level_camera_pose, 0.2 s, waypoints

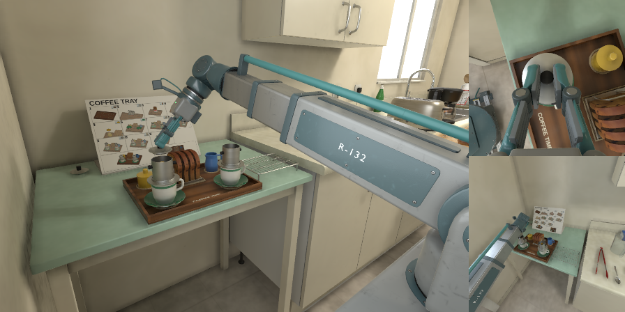R -199 198 696, -58 79 -21, -34 0 94, 14. Base. Camera 398, 0 33 95, 100 -1 0
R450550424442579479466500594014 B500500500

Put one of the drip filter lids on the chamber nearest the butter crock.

R450554424442579479466500594007
